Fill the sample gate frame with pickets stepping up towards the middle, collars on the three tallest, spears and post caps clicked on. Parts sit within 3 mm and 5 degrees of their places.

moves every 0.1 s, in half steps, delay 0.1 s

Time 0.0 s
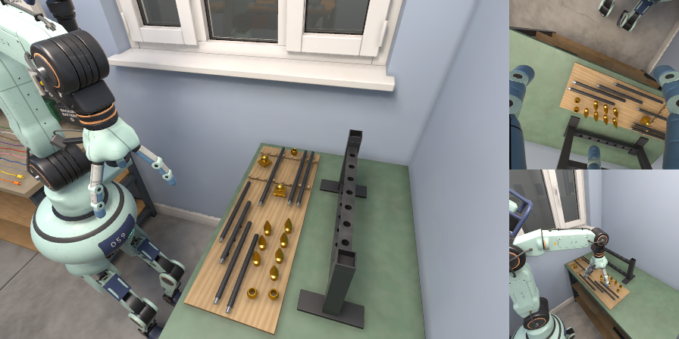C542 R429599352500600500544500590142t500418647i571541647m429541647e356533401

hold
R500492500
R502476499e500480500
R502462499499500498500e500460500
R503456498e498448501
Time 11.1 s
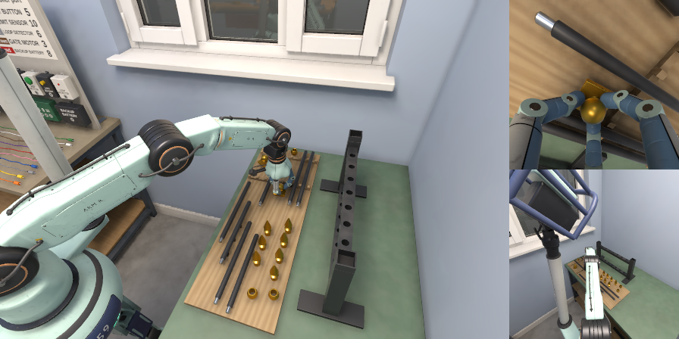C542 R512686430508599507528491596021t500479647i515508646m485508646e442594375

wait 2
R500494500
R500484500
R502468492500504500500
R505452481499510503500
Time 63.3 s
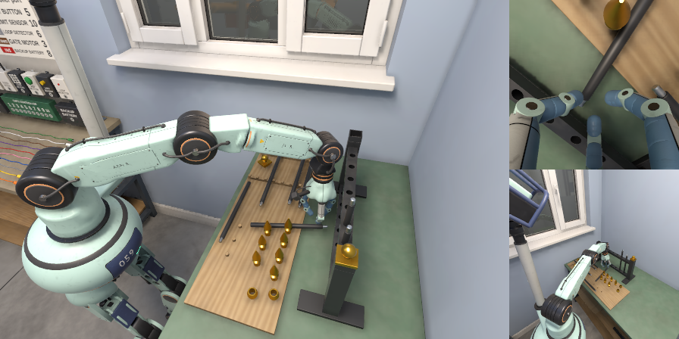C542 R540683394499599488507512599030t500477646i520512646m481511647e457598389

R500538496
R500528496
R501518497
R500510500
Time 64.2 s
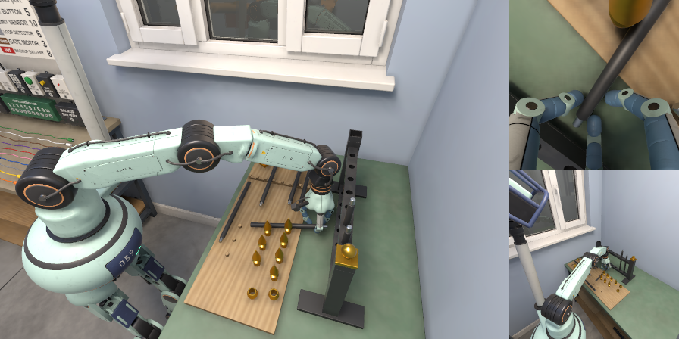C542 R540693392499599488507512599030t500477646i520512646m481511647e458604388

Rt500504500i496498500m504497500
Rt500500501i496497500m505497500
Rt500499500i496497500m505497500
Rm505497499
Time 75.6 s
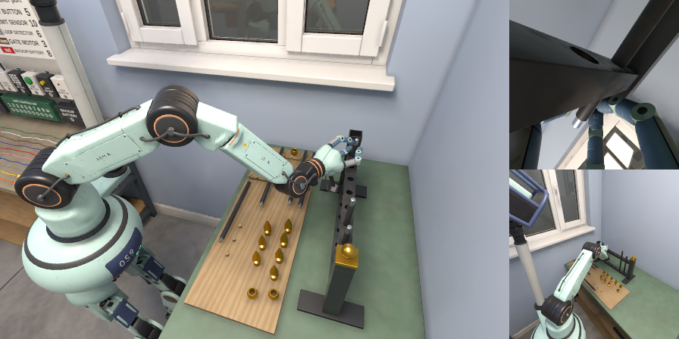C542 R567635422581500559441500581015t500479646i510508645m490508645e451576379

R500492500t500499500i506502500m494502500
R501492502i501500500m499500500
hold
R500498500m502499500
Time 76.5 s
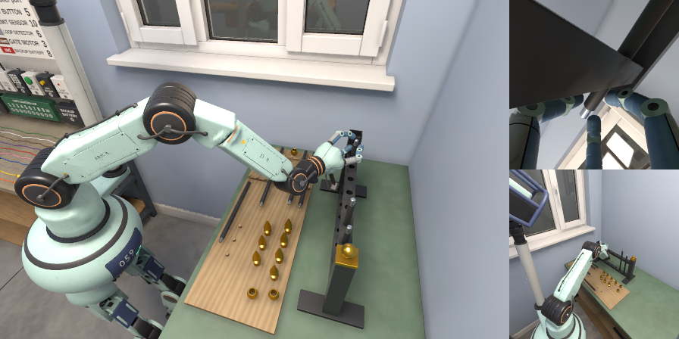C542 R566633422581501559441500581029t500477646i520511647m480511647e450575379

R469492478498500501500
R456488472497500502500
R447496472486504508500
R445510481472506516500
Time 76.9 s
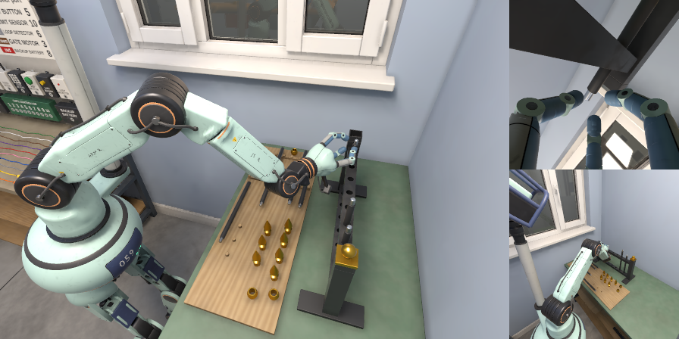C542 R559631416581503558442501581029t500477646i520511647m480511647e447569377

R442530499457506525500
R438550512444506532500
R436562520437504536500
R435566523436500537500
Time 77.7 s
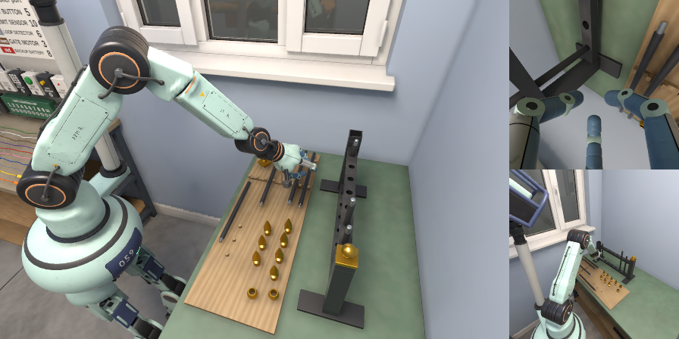C542 R532655420565571526434537565029t500477646i519511647m480511647e431549386

R438562521445486533500
R441566522446482535500
R454564517454484533500
R467560512462488526500
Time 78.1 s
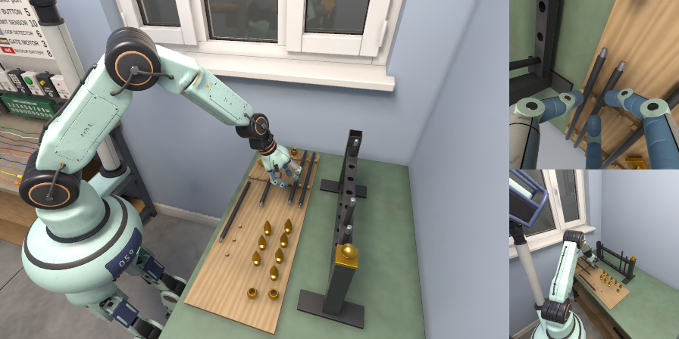C542 R518669424544590501418540541029t500477646i519511647m480511647e432552396

R485544506475492517500
R497526502489496509500
R500512500
hold
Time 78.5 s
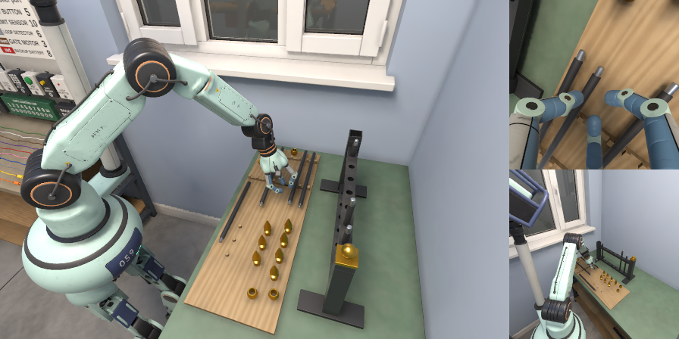C542 R515677424534593489412536531029t500477646i519511647m480511647e436559403

hold
hold
R503510498
R510520497
R514532497
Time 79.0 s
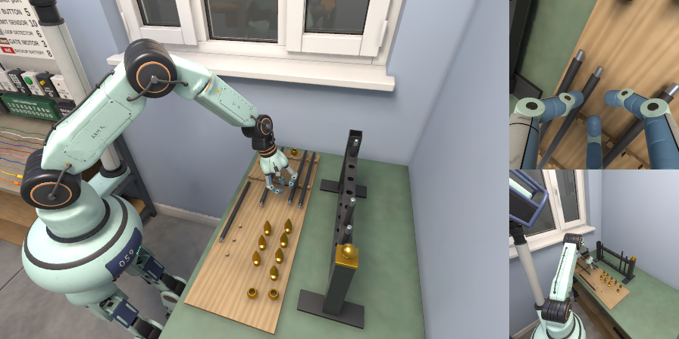C542 R515678424534593489412536531029t500477646i519511647m480511647e437560403

R516540496
R513542495
R511536496
R510526497
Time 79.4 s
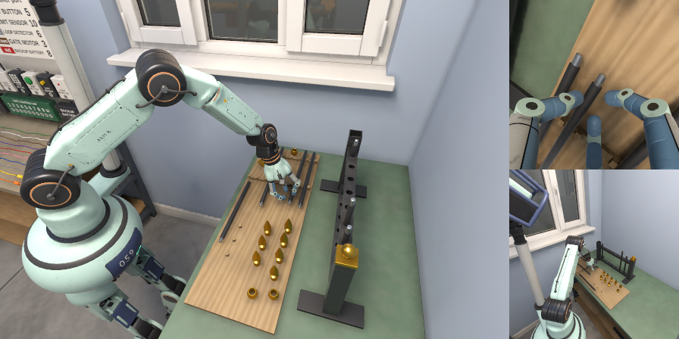C542 R518686423534593489412536531029t500477646i519511647m480511647e441566403

R508516498
R503508498
hold
hold
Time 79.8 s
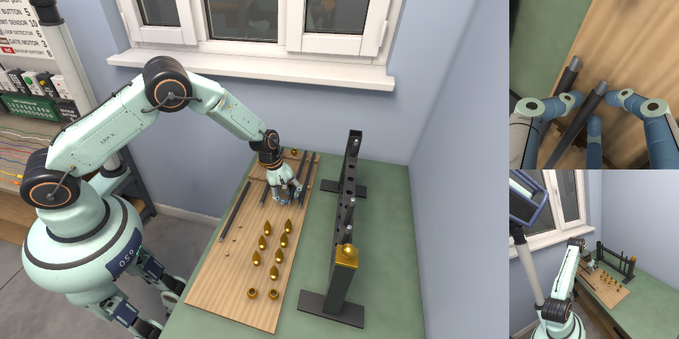C542 R520690423534593489412536531029t500477646i519511647m480511647e443570404

hold
Rt500504500i496497500m505497500
hold
Rt500504500i496497500
Rt500499500i495497500m505497500
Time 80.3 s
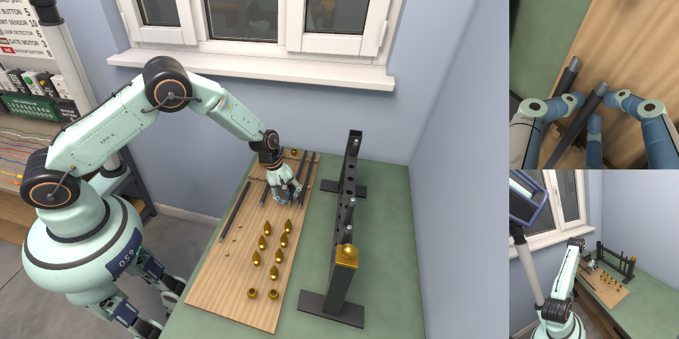C542 R520691423534593489412536531023t500480647i517510647m484510647e443570404

Ri499500500m505497500
Rm505496500
Ri502501500m506496499
Rm506496499
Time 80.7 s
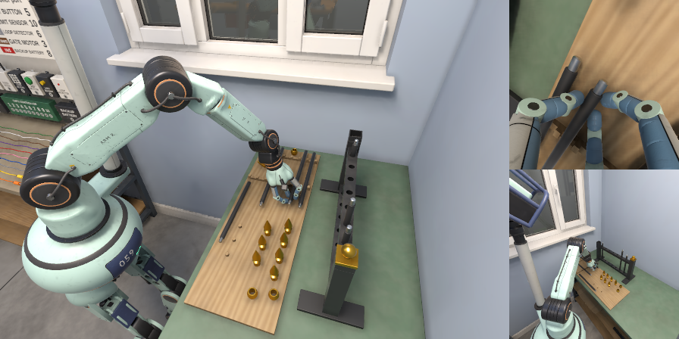C542 R520691423534593489412536531020t500478647i515509647m488508648e443570404

Ri501500500m506496499
Rm506496499
Ri498499499m503497498
Rt500510496i488493494m511492492
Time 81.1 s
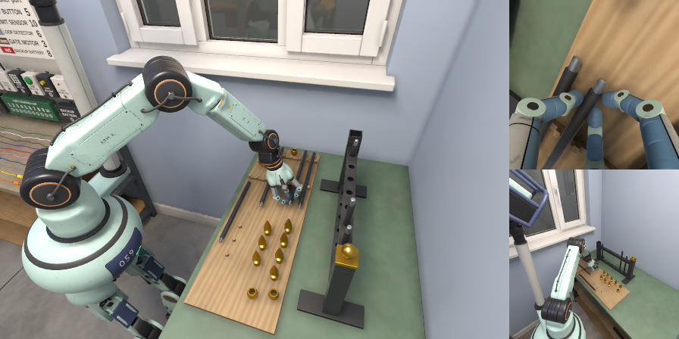C542 R520691423534593489412536531018t500477647i516509647m492506648e443570404

Rt500518492i479488487m520487484
Rt500523489i475486483m525484479
Rt500522489i482489487m521484482
Ri482489487
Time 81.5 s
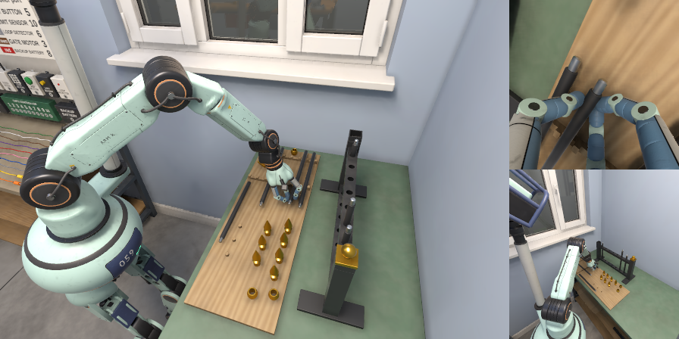C542 R520691423534593489412536531008t500479646i508505643m497505645e443570404

hold
hold
R498492501494500497500
R497482502485498495500
R495466507473496490500
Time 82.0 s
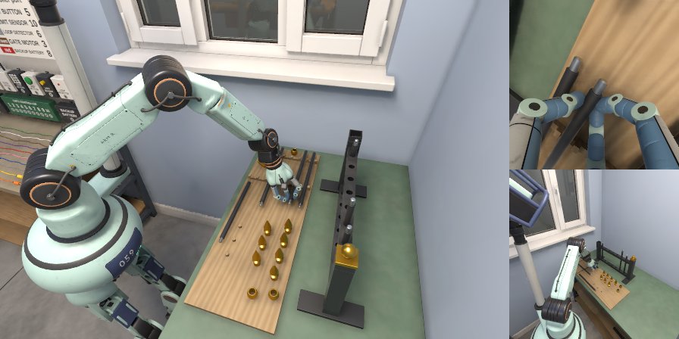C542 R520689422536592486413538530008t500479646i508505643m497505645e443569404

R497450511462496482500
R503436517456494475500
R507426524451490470500
R511420531448486470500
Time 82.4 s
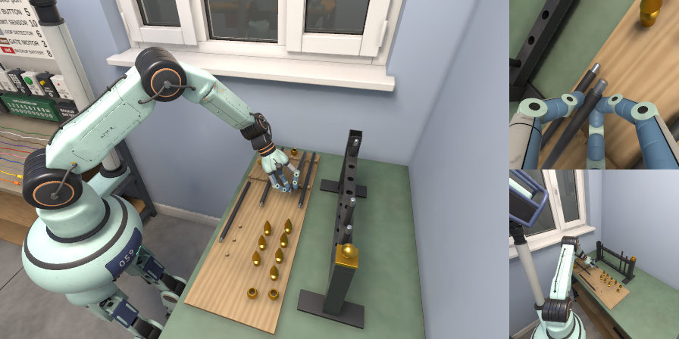C542 R520677424549579463419557513008t500479646i508505643m497505645e438567412

R511418535448484470500
R511420540449480471500
R513424543450478473500
R515428547449476476500
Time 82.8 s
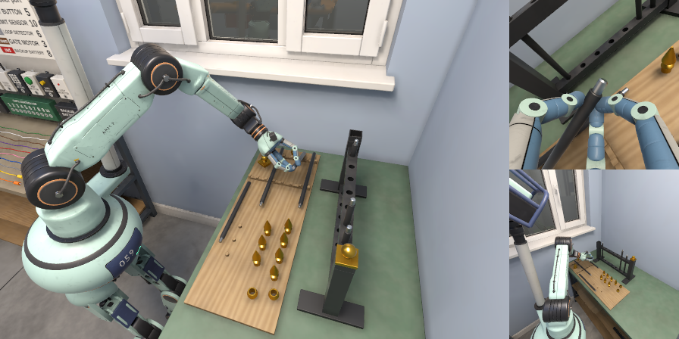C542 R523659432569549447433571478008t500480646i508505643m497505645e433568422

R518432552450472478500
R518438556452470481500
R520442560453468483500
R522446563454466485500
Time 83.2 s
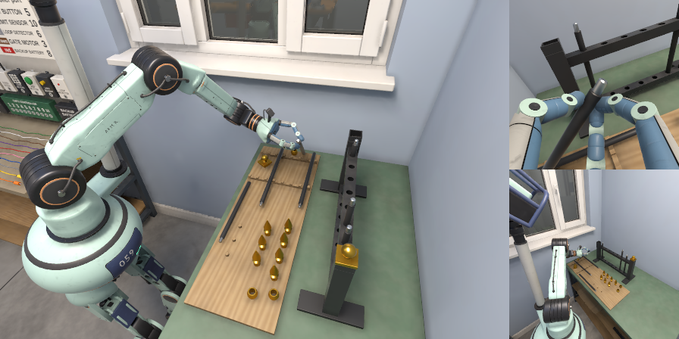C542 R527644444585519451452565442008t500479646i508505643m497505645e430571428

R524450567455464486500
R526452570455460489500
R527454572457458492500
R527450568459460496500
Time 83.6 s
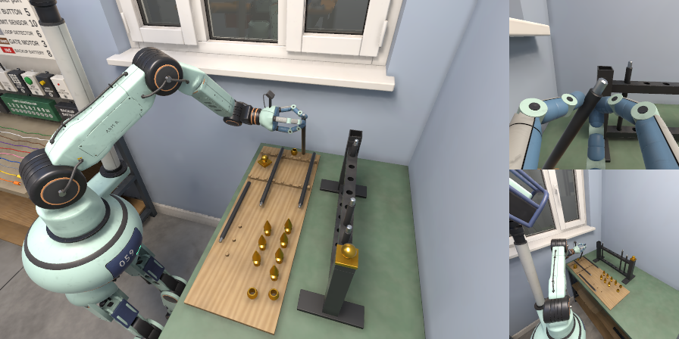C542 R533632459597498474477544413008t500479646i508505643m497505645e430572430

R527440560460464498500
R526430529465476499500
R524422493471490502500
R521422449479506503500
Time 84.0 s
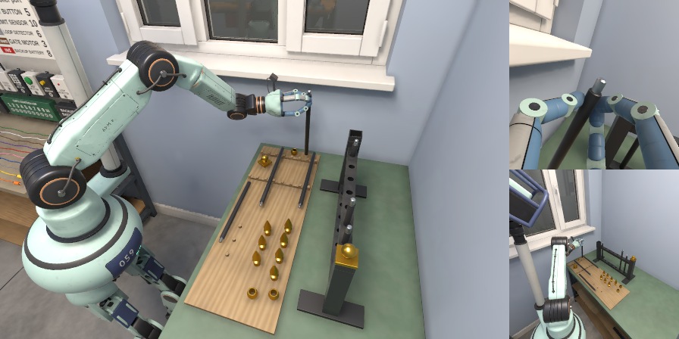C542 R539618469600493496497518402008t500479646i508505643m498505644e429567426

R515428413485520502500
R513432394489526504500
R511436390491526505500
R512434387492526507500
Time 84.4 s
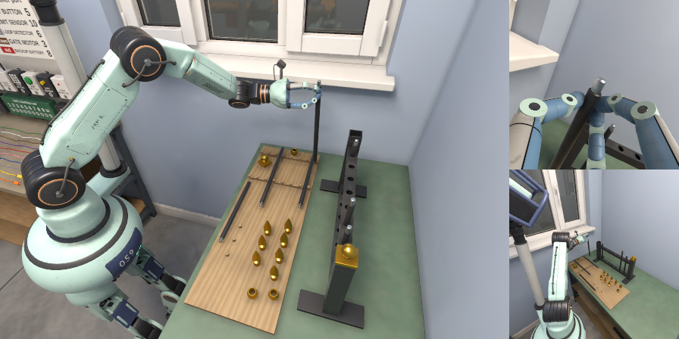C542 R542603450598495483483506402008t500479646i508505643m498505644e427556417

R510434388492526507500
R509432387494524506500
R510434388496524505500
R509434387499528503500
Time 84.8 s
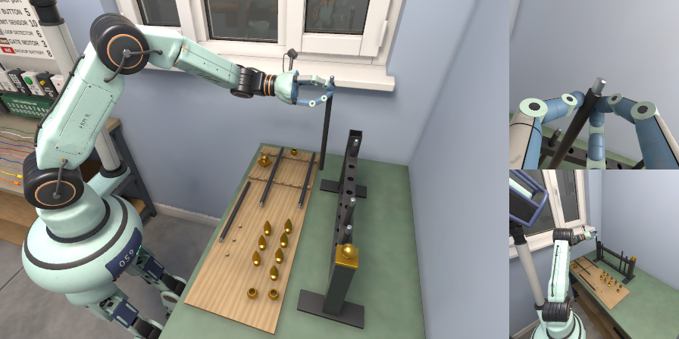C542 R545588425594498465465500406008t500479646i508505643m498505644e423547406

R506436386501530502500
R507438388501530502500
R509438387502530499500
R509442387502530499500
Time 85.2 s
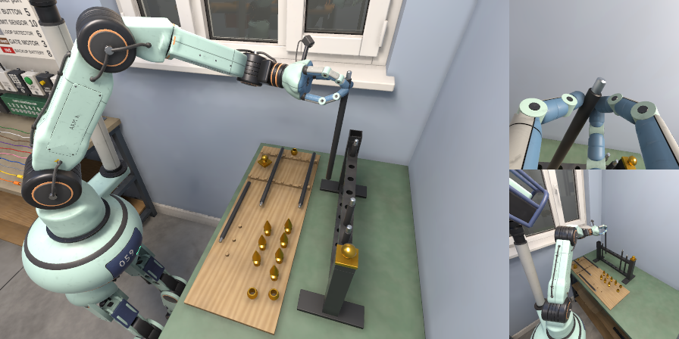C542 R546575399584500446446499416008t500479646i508505643m498505644e421542398

R512446387501530497500
R515462397501528497500
R515484413502524499500
R510510441502516499500
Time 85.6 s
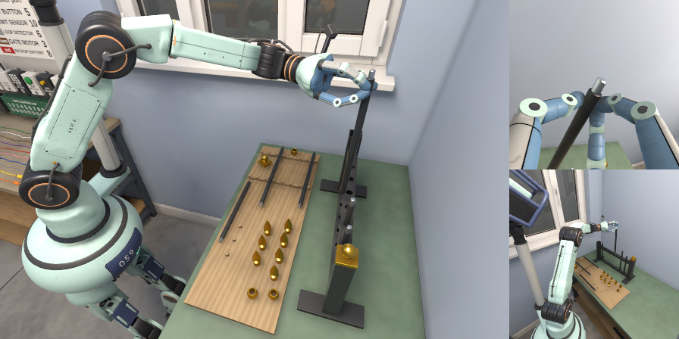C542 R549565375571500429429501429008t500479646i508505643m498505644e424543392

R505528468500510500500
R501530486
R501522497
R500510500
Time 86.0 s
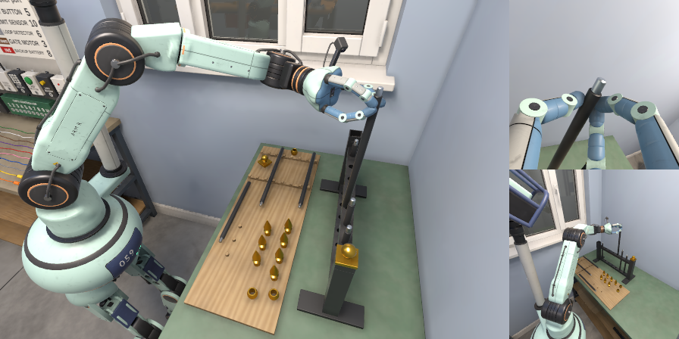C542 R550570368566500425425501434008t500479646i508505643m498505644e428546390

hold
Rm519483483
hold
hold
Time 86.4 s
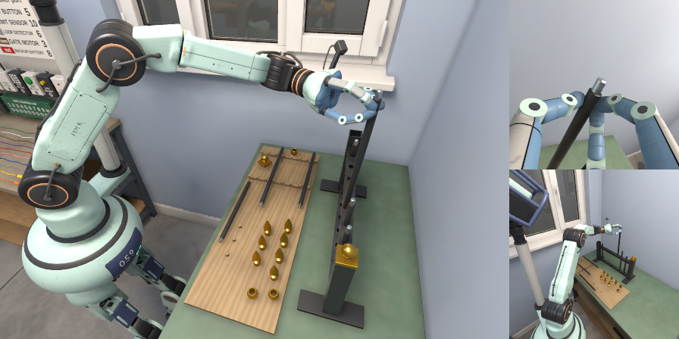C542 R550571368566500425425501434008t500479646i508505643m498505645e428546391

R500498500502500499500
R499498498504500495500
R499498498505500493500
R499498498504500495500
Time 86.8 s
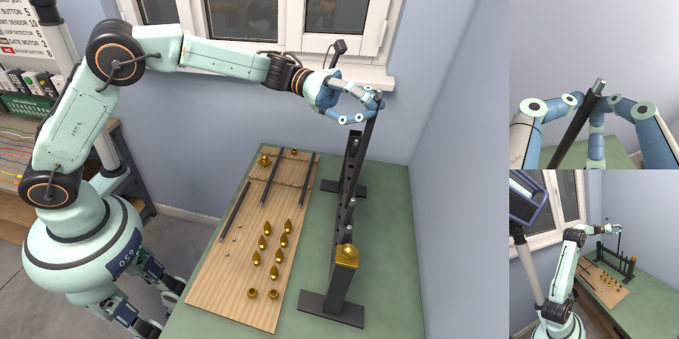C542 R550571368566500425425504434008t500479646i508505643m498505645e428546390

R499498498503500498500
hold
hold
hold
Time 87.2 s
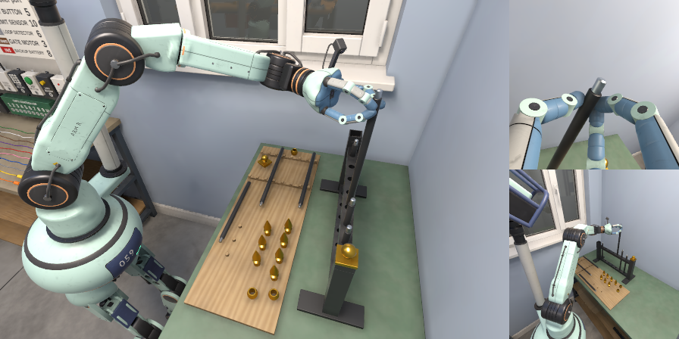C542 R550570368566500425425507434008t500479646i508505643m498505645e428546390

R499502503
R498506501
R500510500
R500510500
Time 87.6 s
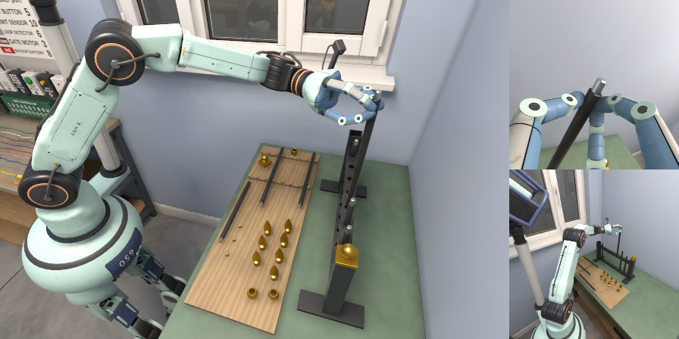C542 R549571368566500425425507434008t500479646i508505643m498505645e428546390

R500510500
R500510500
R500508500
R500508500
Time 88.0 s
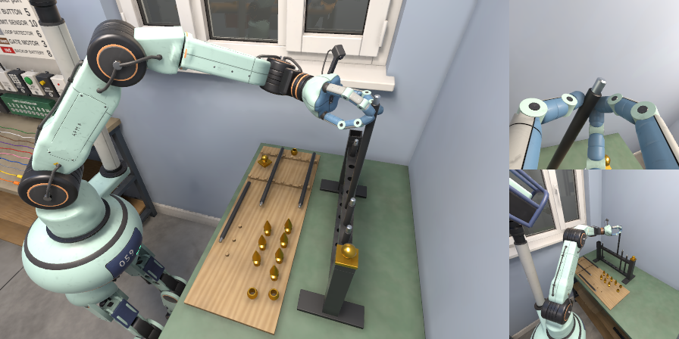C542 R550574368566500425425507434008t500479646i508505643m498505645e428547391

R500508500
hold
hold
hold
R500514500
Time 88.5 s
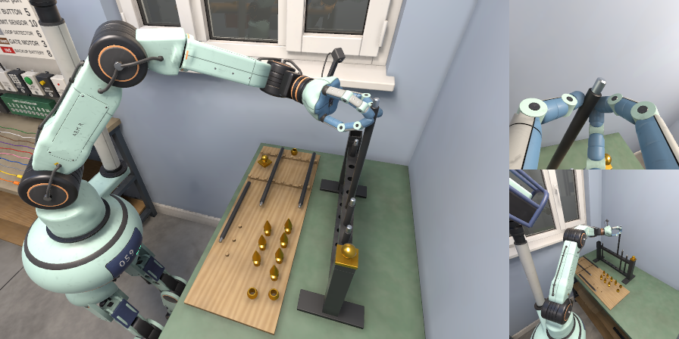C542 R550575368566500425425507434008t500479646i508505643m498505645e429547391

R500534500
R500560500
R500578500
R500586500
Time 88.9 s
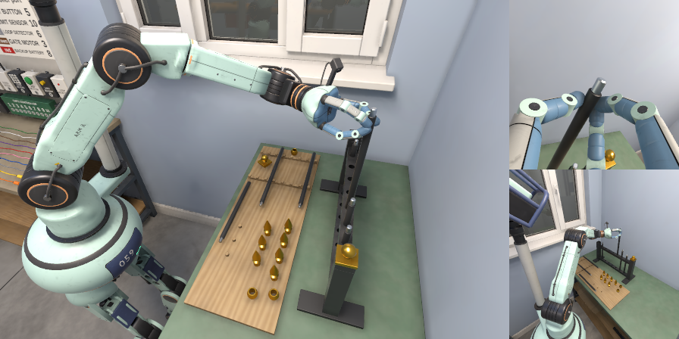C542 R549582368566500425425507434008t500479646i508505643m498505645e431549391

R500588500
R500588500
R500586500
R500572500
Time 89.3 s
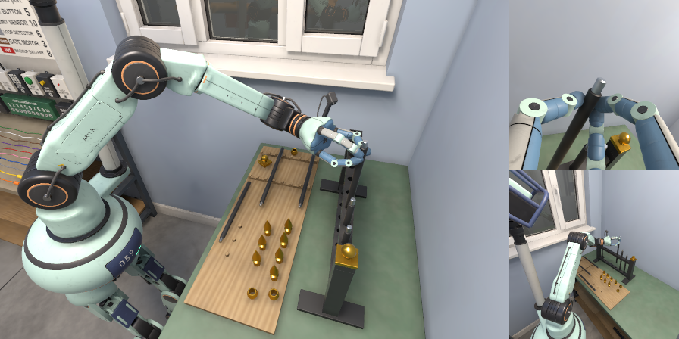C542 R550602368566500425425507434008t500479646i508505643m498505645e437556393

R498558501
R498538501
R500524500
R500510500
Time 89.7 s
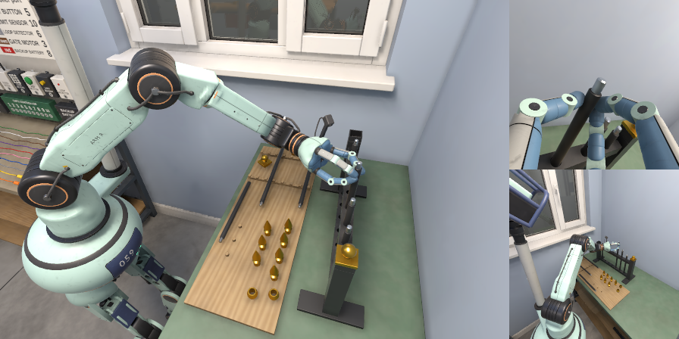C542 R549615368566500425425507434008t500479646i508505643m498505645e441562394

hold
hold
R500502500
R502506499
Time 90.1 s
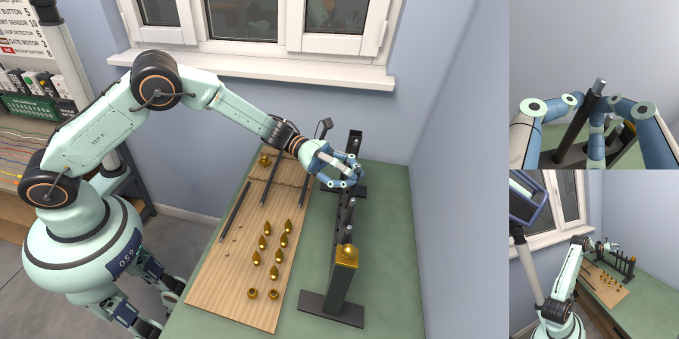C542 R549616368566500425425507434008t500479646i508505643m498505645e442563394

R502508499m518482483
R500510500
R500510500
R500510500
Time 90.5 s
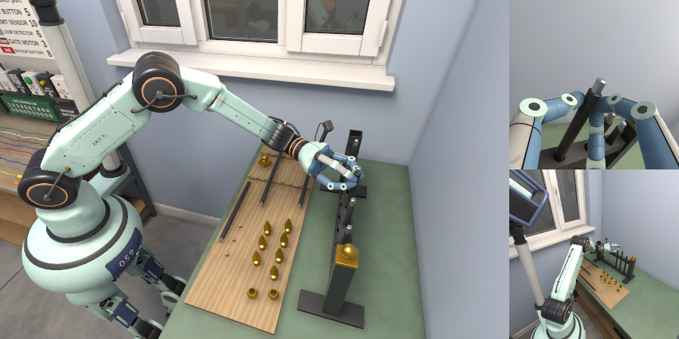C542 R550618368566500425425507434007t500479646i508505643m497505645e442564394

R500508500
R500508500
R500510500
R500510500
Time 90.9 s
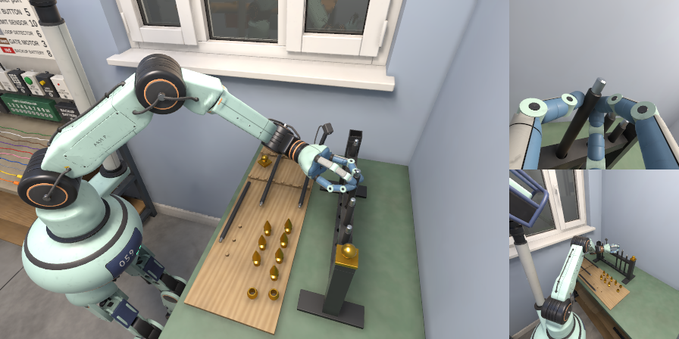C542 R550620368566500425425507434007t500479646i508505643m497505645e443565394

R500510500
R500510500
R500508500
hold
